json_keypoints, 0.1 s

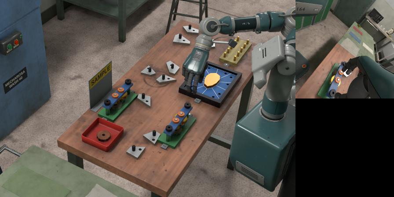R 407 -120 195, -1 1 -100, -20 98 1, 55, tips 15 12 124, 24 82 125, 7 82 125, -10 40 66, -21 39 59. Base. Camera -361 1112 1347, 48 -59 -65, -76 -65 3
{"arm": {"points": [408.2, -121.2, 315.0, 414.7, -156.7, 194.5, 399.4, -83.1, 195.5], "thumb": [15.2, 11.7, 124.0], "index": [23.9, 81.9, 125.5], "middle": [6.6, 81.7, 124.9], "ring": [-9.7, 40.3, 66.1], "little": [-21.2, 39.4, 59.5]}, "base": [0.0, 0.0, 0.000]}

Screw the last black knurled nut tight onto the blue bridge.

{"done": true}
